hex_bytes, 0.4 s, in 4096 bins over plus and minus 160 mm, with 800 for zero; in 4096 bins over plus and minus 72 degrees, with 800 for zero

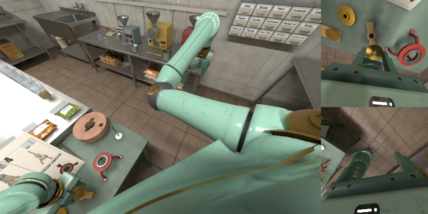R 162 333 446, 0 100 0, 90 0 44, 110. L -342 561 -6, 0 100 -1, 36 1 93, 47. Base. Camera 683, 0 79 62, 100 0 0

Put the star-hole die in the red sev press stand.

80080080080080080000082ACA17737FF7FC9579FB800800800
